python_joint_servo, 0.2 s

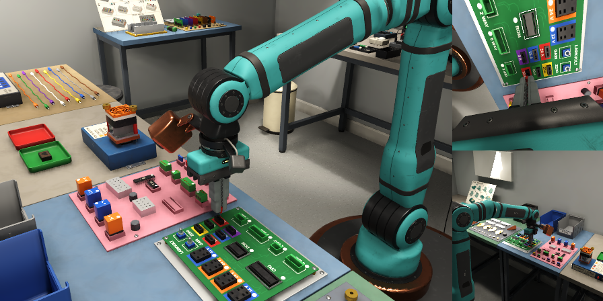R joints -10 -2 110 0 71 85, 617 102 50, 0 -1 -100, 96 27 0, 4. Camera 837 751 512, -30 -84 -45, -94 34 0
arm.servo_j([-0.183, -0.027, 1.927, -0.006, 1.240, 1.484])
arm.gripper.move(0.004)

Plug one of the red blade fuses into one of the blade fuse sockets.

arm.servo_j([-0.186, -0.025, 1.932, -0.002, 1.231, 1.486])
arm.gripper.move(0.000)
